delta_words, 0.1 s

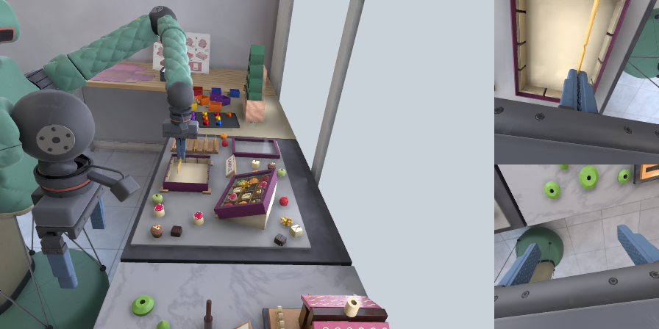R -222 377 346, 0 100 0, 6 0 -100, 110. L -182 522 923, 0 100 -4, -100 0 -6, 2. Base. Camera 1428, 5 50 86, 100 -9 0

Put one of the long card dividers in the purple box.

R right 0 tipaway 0 L right 5 down 4 near 15 tipaway 0 close 2 B500500500
